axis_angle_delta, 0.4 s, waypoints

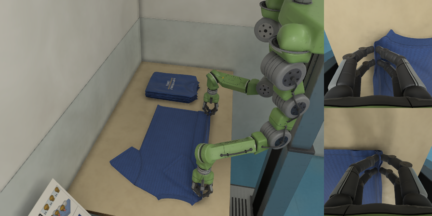R 295 -301 38, -1 0 -100, -100 0 1, 0, tips 18 -3 147, 18 12 146, -18 9 146, -18 -7 146. L 298 301 38, 0 0 -100, 100 0 0, 0, tips 18 1 147, 18 -15 147, -18 -11 147, -18 5 146. Base. Camera 331 1113 1130, 15 -78 -61, -98 -19 1

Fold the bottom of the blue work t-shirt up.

right position: -1.0 0.0 -0.8; rotation: -0.05 1.00 -0.01 2.5; thumb: 0.0 2.8 -1.9; index: 0.0 -3.8 -2.4; middle: 0.0 -3.7 -2.5; ring: 0.0 3.7 -2.6
left position: -1.0 0.0 -0.6; rotation: -0.04 1.00 0.00 2.6; thumb: 0.0 -2.6 -1.8; index: 0.0 4.0 -2.5; middle: 0.0 3.8 -2.5; ring: 0.0 -3.6 -2.6
base: 0.0 0.0 0.0
